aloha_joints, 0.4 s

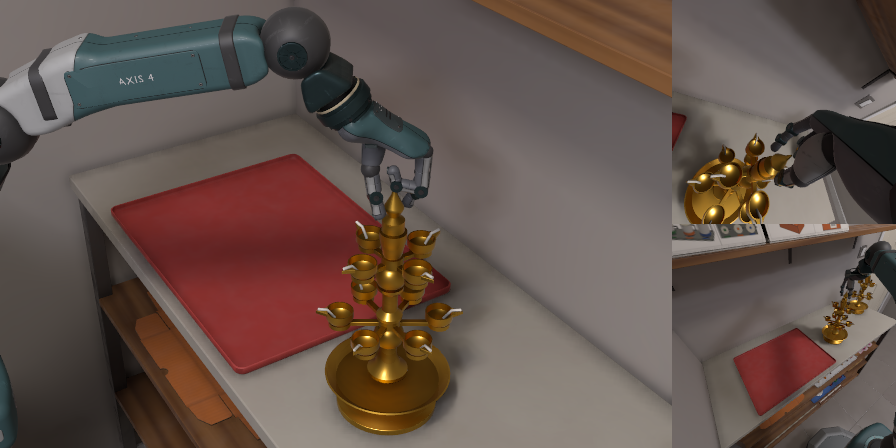R joints 36 23 57 64 0, 570 -355 316, 0 0 -100, 81 -59 0, 9, tips 2 29 125, 29 63 126, 7 44 70. Torso joints 491. Base. Camera -29 -1129 930, 46 70 -55, 83 -55 0
[0.632, 0.396, 0.991, 1.109, -0.001, 0.10, 0.002, 0.029, 0.125, 0.029, 0.063, 0.126, 0.007, 0.044, 0.070, 0.491, 0.000, 0.000, 0.000]

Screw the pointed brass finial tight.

[0.632, 0.396, 0.991, 1.109, -0.001, 0.00, 0.012, 0.045, 0.123, 0.023, 0.047, 0.122, 0.007, 0.044, 0.070, 0.491, 0.000, 0.000, 0.000]
